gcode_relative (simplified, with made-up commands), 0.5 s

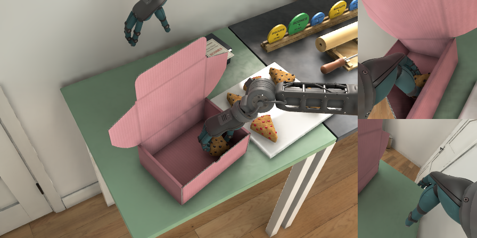R 585 -209 248, 0 0 -100, 100 0 0, 96, tips 15 -12 123, 21 106 124, 4 106 125, -13 107 122. L 533 102 52, -1 1 -100, -94 34 1, 40, tips 15 -17 124, 21 -68 125, 4 -76 125, -13 -79 121. Base. Camera 958 635 1009, -30 -54 -79, -87 49 -1

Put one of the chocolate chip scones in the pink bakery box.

T2 G91 G1 X-0.1 Y-0.5 Z-22.7 A0.0 B0.0 C0.0 S23.7
